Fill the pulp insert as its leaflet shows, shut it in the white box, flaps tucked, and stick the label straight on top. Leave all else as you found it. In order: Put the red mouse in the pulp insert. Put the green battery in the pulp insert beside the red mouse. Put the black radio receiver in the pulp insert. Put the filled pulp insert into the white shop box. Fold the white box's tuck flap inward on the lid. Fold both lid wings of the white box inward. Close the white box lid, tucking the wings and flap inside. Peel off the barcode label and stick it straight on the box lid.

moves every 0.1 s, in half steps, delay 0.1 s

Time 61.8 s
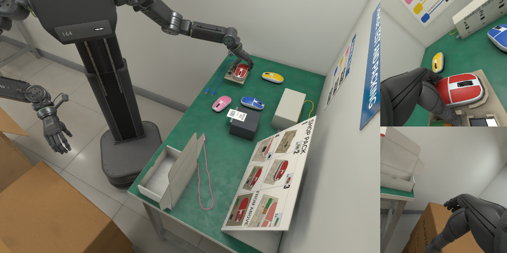C552 R380687377532592479532468411081t513490603i518589604m503590605r489590602l476588586e288627413 L566706513493600500400493504081t513508604i517414605m503411605r489413602l477419589e474650529

hold
L501476488500502500500
L505456474500504500500t498473503
L509440447500508500500
L513436422500512500500
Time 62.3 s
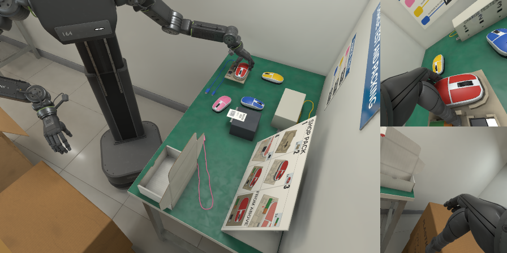C552 R380687378532592479532468411081t513490603i518589604m503590605r489590602l476588586e288627413 L567703510493600500400493505081t513508604i517414605m503411605r489413602l477419589e474649529

L515438402500514500500
L516438390500516500500
L514438386500518500500
L511436384500520500500
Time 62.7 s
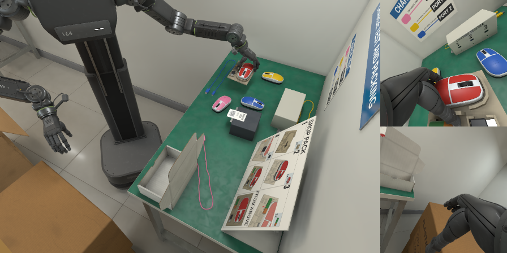C552 R380688377532592479532468411081t513490603i518589604m503590605r489590602l476588586e288627413 L569694495493600501401493512081t512508604i517414605m503411605r489413602l477419589e479648527

L507434383500520500500
L502432382500520500500
L499430383498520499500e554472470
L496428385498520499500e564448488
